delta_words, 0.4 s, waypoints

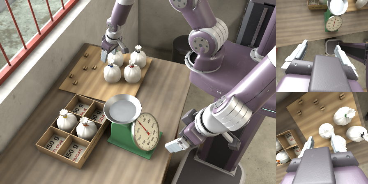R -150 871 1008, -25 95 17, 59 0 81, 60. L 119 664 421, -36 88 30, 63 0 77, 94. Base. Camera 1862, -1 75 66, 100 1 0

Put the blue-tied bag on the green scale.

R right 6 down 17 away 23 cw 3 tipleft 1 L right 0 B500500500
